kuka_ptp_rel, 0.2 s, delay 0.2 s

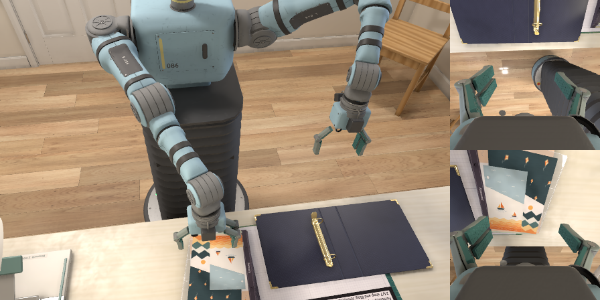R joints 79 -23 3 -4 -83 24, 523 0 99, 0 0 -100, 0 -100 0, 120. L joints -22 126 114 116 -50 21, 351 380 204, 10 -5 -99, -3 -100 5, 108. Torso joints 289. Camera 948 -37 928, -66 12 -75, 15 99 2

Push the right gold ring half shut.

R: PTP_REL {A1 0.14, A2 -0.06, A3 -0.26, A4 0.01, A5 0.13, A6 0.08}
L: PTP_REL {A1 9.75, A2 -19.84, A3 1.32, A4 -13.92, A5 -11.21, A6 -0.49}
L: GRIP(87.9)
